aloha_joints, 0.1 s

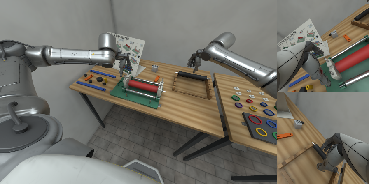R joints 76 42 -63 82 63 -65 39, 811 -120 158, -1 0 -100, 94 34 -1, 54, tips 13 15 134, 25 86 136, 7 86 136, -11 86 131. L joints 64 81 -64 128 55 -67 73, 619 305 162, 0 -3 -100, -100 -2 0, 101, tips 9 8 133, 25 -107 136, 7 -111 135, -11 -44 71. Torso joints 692. Base. Camera 131 29 540, 64 24 -73, 35 -94 0
[1.112, 1.412, -1.119, 2.237, 0.965, -1.176, 1.266, 0.98, 0.009, 0.008, 0.133, 0.025, -0.107, 0.136, 0.007, -0.111, 0.135, -0.011, -0.044, 0.071, 1.331, 0.730, -1.102, 1.433, 1.094, -1.128, 0.674, 0.52, 0.013, 0.015, 0.134, 0.025, 0.086, 0.136, 0.007, 0.086, 0.136, -0.011, 0.086, 0.131, 0.692, 0.000, 0.000, 0.000]

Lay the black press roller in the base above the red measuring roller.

[1.139, 1.467, -1.091, 2.198, 1.045, -1.184, 1.232, 0.98, 0.008, 0.009, 0.134, 0.026, -0.111, 0.135, 0.007, -0.111, 0.135, -0.011, -0.044, 0.071, 1.345, 0.650, -1.139, 1.227, 1.033, -1.093, 0.729, 0.44, 0.013, 0.016, 0.134, 0.025, 0.084, 0.136, 0.007, 0.084, 0.136, -0.011, 0.084, 0.131, 0.692, 0.000, 0.000, 0.000]
